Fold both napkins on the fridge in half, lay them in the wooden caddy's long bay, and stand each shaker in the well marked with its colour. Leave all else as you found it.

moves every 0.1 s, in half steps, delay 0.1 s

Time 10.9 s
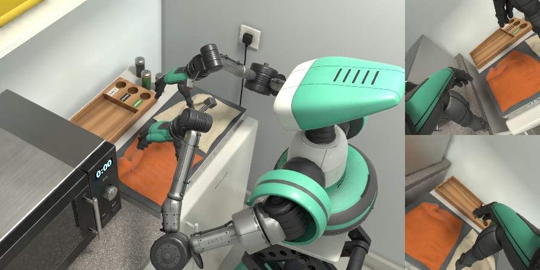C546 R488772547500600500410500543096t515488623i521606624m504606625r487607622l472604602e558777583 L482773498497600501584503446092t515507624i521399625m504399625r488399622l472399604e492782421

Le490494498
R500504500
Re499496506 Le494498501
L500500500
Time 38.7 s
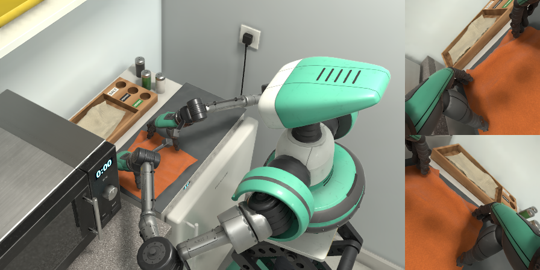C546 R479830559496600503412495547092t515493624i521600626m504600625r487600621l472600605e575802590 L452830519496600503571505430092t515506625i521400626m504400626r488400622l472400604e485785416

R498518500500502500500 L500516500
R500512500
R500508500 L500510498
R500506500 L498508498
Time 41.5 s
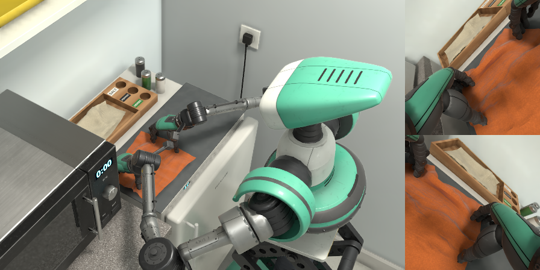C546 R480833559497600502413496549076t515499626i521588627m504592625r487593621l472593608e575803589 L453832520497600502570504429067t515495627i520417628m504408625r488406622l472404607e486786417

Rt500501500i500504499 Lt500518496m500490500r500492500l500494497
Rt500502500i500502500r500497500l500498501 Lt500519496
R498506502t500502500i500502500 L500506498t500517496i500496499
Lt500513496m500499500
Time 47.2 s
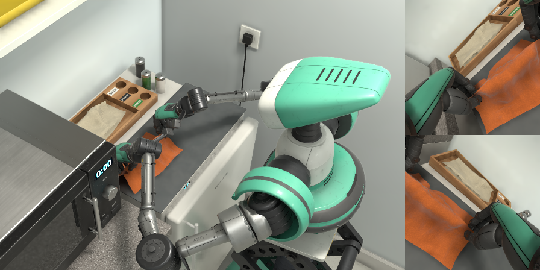C546 R479821560497600503410496544000t521542623i521557626m504555625r487555621l473557610e573799591 L451820520495600503574505433000t523458623i521443626m504445625r488445621l473443610e484783417

R480456520507498514500 L481460515508498512500
R472444529511496518500 L473448521511496516500
R462448537512496521500 L465450530513496519500
R454464544512496523500e502484513 L458466536512496521500e491496523
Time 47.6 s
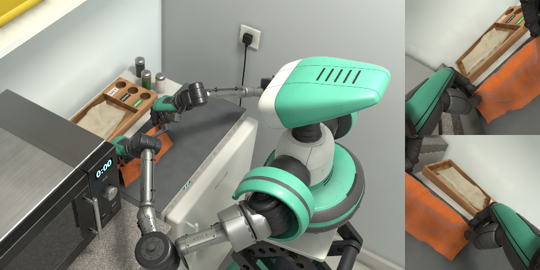C546 R475813564488599507410486542000t521542623i521557626m504555625r487555621l473557610e572797592 L448812523488599507574514435000t523458623i521443626m504445625r488445621l473443610e483782419

R445486550511496525500e506492509 L450490545511496525500e494504531
R438506555511496525500e509502504 L443508550511496527500
R434518552510496522500e503508496 L441518551510496522500
R435524550508496520500e495508493 L439524549508498520500
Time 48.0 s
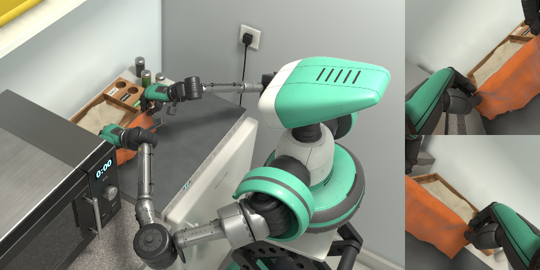C546 R463809574472595515413468538000t521542623i521557626m504555625r487555621l473557610e573795594 L437809532472595515573531439000t523458623i521443626m504445625r488445621l473443610e482782425

R434528544505496515500 L436526546507498516500
R434530542502498513500 L436530542505498513500
R435530540500498510500 L435530540504498511500
R435530540502498509500 L435530540502498511500
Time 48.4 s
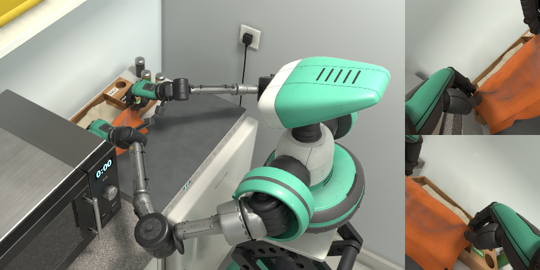C546 R449814584462591518416458534000t521542623i521557626m504555625r487555621l473557610e570796591 L423813542461590518569542442000t523458623i521443626m504445625r488445621l473443610e482786436

R435528538502500509500 L437530538502498509500
R438530535500500508500 L440530537503500507500
R445530532501500506500 L445528532503500507500e506494562
R449528529 L449528529
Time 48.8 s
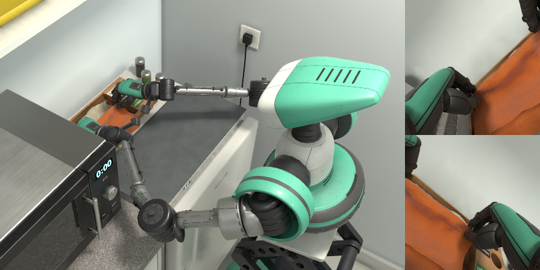C546 R436820593457588518418453533000t521542623i521557626m504555625r487555621l473557610e562796586 L410820550456588519567546443000t523458623i521443626m504445625r488445621l473443610e483787449

R454526525502500502500 L454526527
R459524522 L458524524502498502500
R470520516502500502500 L468518518
R482514511 L480514510
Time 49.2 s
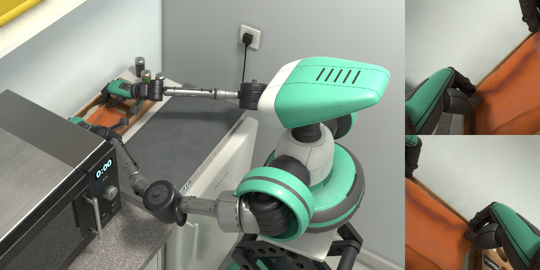C546 R426825599455587519419451532000t521542623i521557626m504555625r487555621l473557610e553793580 L400825556454587520567548443000t523458623i521443626m504445625r488445621l473443610e486785463

L491504504
R498500500 L498500502
hold
hold
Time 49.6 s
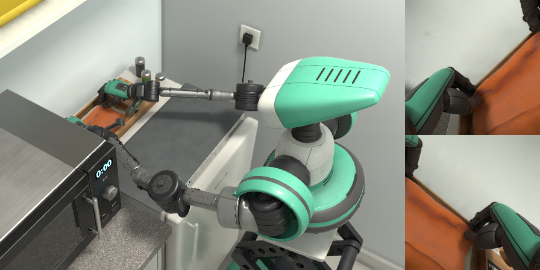C546 R424827600455587520419450532000t521542623i521557626m504555625r487555621l473557610e550792577 L397827557454586520567549443000t523458623i521443626m504445625r488445621l473443610e488784468

Rt494493501i500500499m500503500r500503500l500503500 Lt492506501i500499499m500497500r500497500l500497500
R500498500t492485501i499506499m500510500r500509500l500506500 L500498498t490513501i500492499m500491500r500491500l500492500
R500496500t492478500i499514498m500514499r500510500l500510500 L500496498t490521500i500485498m500488500r500490500l500487500
R500494500t498481500i500517500m500513500r500513500l500513500 L500494498t497519500i500483500m501487500r500487500l500484500
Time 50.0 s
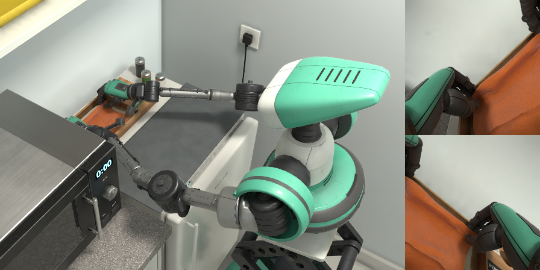C546 R423827600455587520419450532013t515533624i521560625m504561625r487560621l473561610e550792577 L397827557454586520567549444011t515466624i521440625m504440625r488440621l473438610e488784468

R503490496t501484500i500518500m500514500r500514500l498518500 L504490499t501517500i500483500m501486500r500485500l501486500
R507482493t502485500i500517500m500516500r500519500l499521500 L509482496t502515500i500484500m500485500r500481500l500482499
R515470489498500500500t501484500i500517500m500517500r500522500l500519498e514496521 L514470491t502516500i500483500m500483501r500479500l500484499
R519458485498502498500t500482500i500517500m500520500r500520500l501516496e517492526 L519456485t501518500i500483500m500481500r500480500l500484497
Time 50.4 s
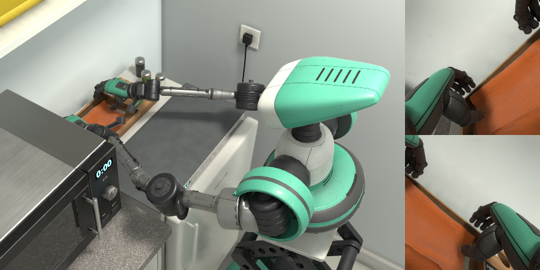C546 R424824599455587520419451532055t515512624i521582625m504580625r487580622l471584610e551792578 L398824557453586520567549444053t514488624i521418625m504422625r488420622l473417610e487784466

R524446480496502497500t500484500i500514500m500518500r500515500l501513495 L528446481498502498500t500516500i500485500m500480500r500485500l500488496
R529444477497500495500i500509500r500510500 L533442478497502495500t500511500r500489500l500491496
R535442476497500493500l500505498 L535440476497500493500
R537444477497500493500 L537442479497500493500i500499500e484478458
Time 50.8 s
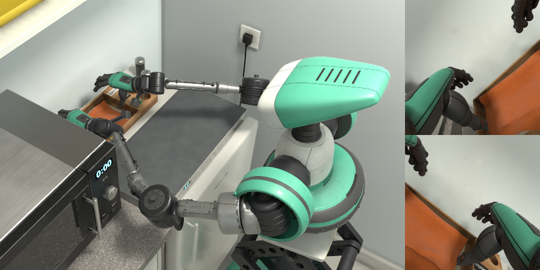C546 R430814595457588518418453534091t515494624i521600625m504600625r487599622l472599605e555791584 L404813553455587519567547443091t515506624i521400625m504400626r487401622l473403606e483783455

R530454482497500495500 L530454484497500495500
R519468487497498495500 L521470488497500495500
R509486494 L509488494
hold
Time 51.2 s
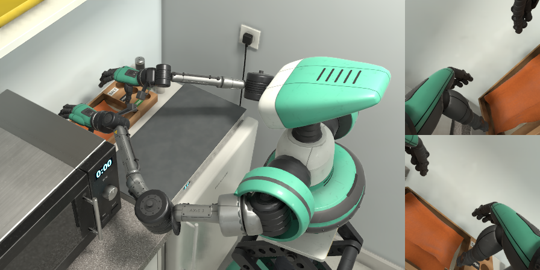C546 R435805591460590516417457534092t515493624i521600625m504600625r487600622l472601604e558789588 L410805549458589517569544442092t515507625i521400625m504400625r487399622l473401605e481779448

L500498500
hold
R500498500
hold
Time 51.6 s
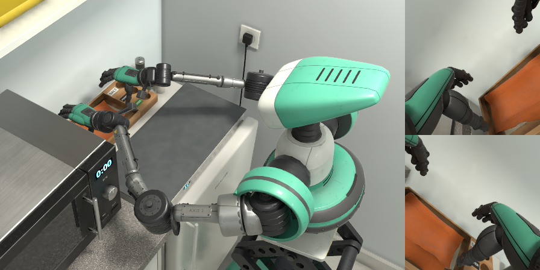C546 R435805591460590516416457534092t515493624i521600625m504600625r487600622l472601604e558789588 L410805549458589517569543442092t515507625i521400625m504400625r487399622l473401605e481779448

R500498500
R500496502 L500498502
hold
R500498500
hold
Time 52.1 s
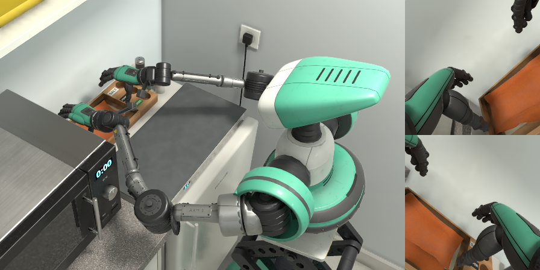C546 R435805592460590516416457534092t515493624i521600625m504600625r487600622l472601604e558789588 L410805549458589517569543442092t515507625i521400625m504400625r487399622l473401605e481779448

hold
Ri500501500m500499500
Rt500499500i498502500m500485499r500493500l500498501
Rt500497499i496504499m500462486r500464493l502480505
Rt500496499i495504499m501449463r502445471l506450496
Rt500496499i496503499m502461453r503452452l507441469
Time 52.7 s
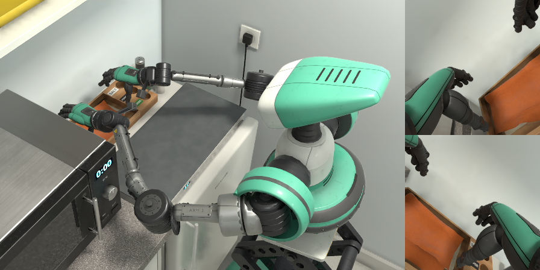C546 R435805592460590516416457534082t515491624i518603625m504572618r487577619l473588609e558789588 L410804549458589517569543442092t515507625i521400625m504400625r487399622l473401605e481779448

Rr503476454l504462453
Rl502487462
Rm501499495l500501482
Rr500500497l501500497
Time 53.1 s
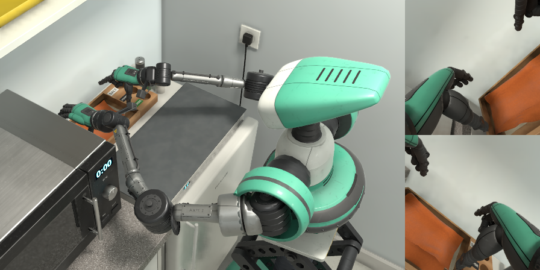C546 R435805592460590516416457534072t515488623i515605624m506544576r490540569l478538564e558789588 L410805549458589517569543442092t515507625i521400625m504400625r487399622l473401605e481779448

R504498503498504502500t501505501i500495501r500500498l500501497 L505498497
R510498510495508503500t501510501i500490501 L511498494
R520496520489512504500t500512501i500487501l500501498 L525496489500498498500
R530496533485520505500t500513500i500486500 L538494481499498494500
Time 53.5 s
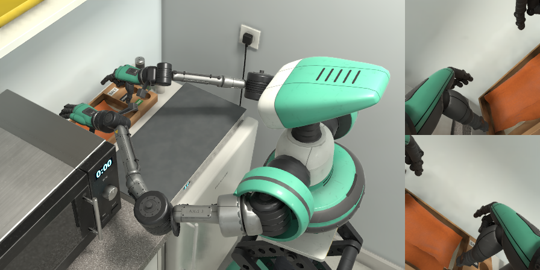C546 R436805593459590515418457538060t515495624i515597625m507544574r490540566l478539560e559789588 L411804549458589517569543442092t515507625i521400625m504400625r487399622l473401605e481779447

R538494542480526508500t500504501i500495501 L547492477500496492500
R542494545476528507500t500516500i500484500m500500498r500500498l501500498 L552492476500496492500
R544494547476530507500t500504500i500498500m499500500r499500500l501500500e533508519 L556492475500496492500e498498467
R544492547476530507500t500510500i501490500m500500499r500500499l500500499 L556492475498498491500
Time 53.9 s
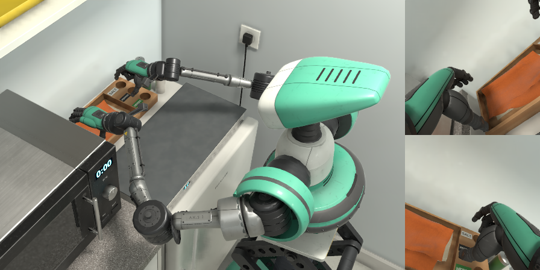C546 R444804601457590509429460559039t515509625i515582626m507544573r490540565l479539559e565792591 L421803544462591517573540444092t515507625i521400625m504400625r487399622l473401605e480781441

R544492547476530509500t500496500i500505500m500500501r500500501l500500501 L554492474498498491500
R544496547476530509500 L554492474500496492500
R545500548476530507500t500496499 L556492475500496492500
R546502546476530507500 L556490475498496491500
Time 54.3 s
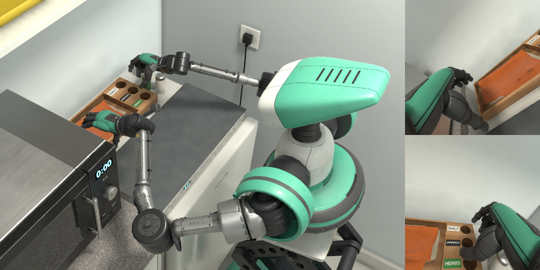C546 R453803611452588503447468579041t515508625i515585626m506544574r490540566l479539559e571794593 L433801538467593515576536446092t515507625i521400625m504400625r487399622l473401605e480781435

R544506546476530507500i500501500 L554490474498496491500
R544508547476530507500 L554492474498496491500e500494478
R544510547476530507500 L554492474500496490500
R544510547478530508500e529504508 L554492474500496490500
